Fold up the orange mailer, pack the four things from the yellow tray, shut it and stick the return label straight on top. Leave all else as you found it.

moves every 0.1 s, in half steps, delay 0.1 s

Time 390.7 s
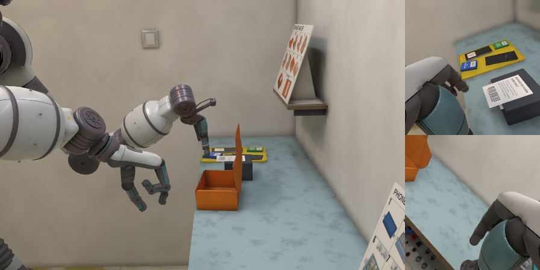C514 R462608521516599504594484530016t522533653i523584655m509554593e361523424 L497618681525597507502507400086t521514652i522371653m508445593e385620673

hold
L498506543498498504500t500492502i500509502
L494512584497498509500t500489502i500512502
L492514609496498512500t500487501i500513501e494486555
L494514608495498511500t500489500i500511500e497484555
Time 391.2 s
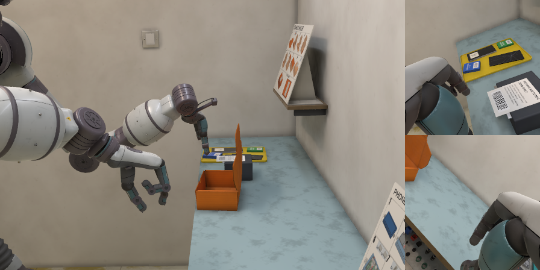C514 R462608521516599504594483530016t522533653i523584655m509554593e361523424 L496619692521598506503506400071t522505654i522382655m508445593e384619677

L494512608497496509500t500491500i500510500e497482553
L494512605498496511500t500491500i500510498e498482547
L493510604498498511500t500491499i500510492e499480549
L493514604496498512500t500491494i500504497e498478547
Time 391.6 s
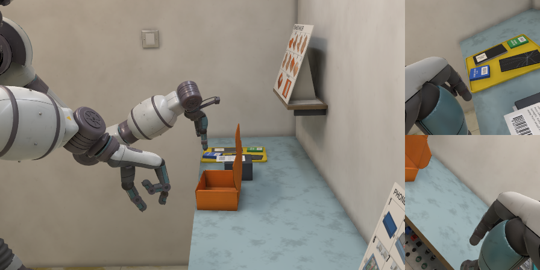C514 R462608521516599504594483530016t522533653i523584655m509554593e361524424 L495622714513599504505504400051t522492654i522396653m508445593e384616687

L493514607497498509500t500492492i500503494e500476546
L494512605497498509500t500496500i500505498m500500499e503474544
L494514605498498511500t500504505i500500498m500501500e506472544
L494512598497496509500t500503502i500499498e508472540
